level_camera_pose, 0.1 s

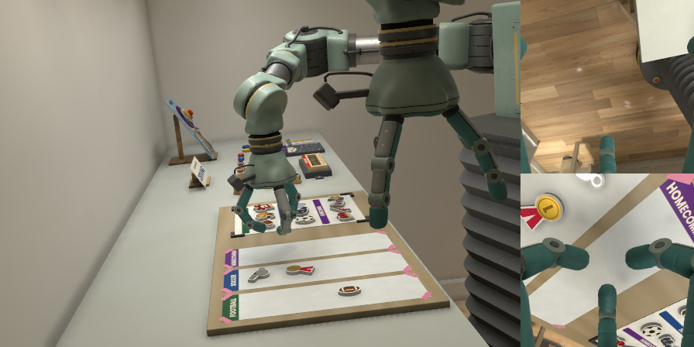R -11 362 1123, 1 100 0, -34 0 94, 37, tips 0 -26 132, 23 13 133, -23 13 133. L 150 194 678, 0 100 0, -33 0 95, 142, tips 0 82 147, 71 -41 147, -71 -41 147. Base. Camera 1251, -3 22 98, 99 11 0
R497591531501600500466500594037t500500500i500500500m500500500 L538549420500600500467500595142t500500500i500500500m500500500 B500500500

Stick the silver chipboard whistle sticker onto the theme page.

R490591515500600500474500597037 L538549419
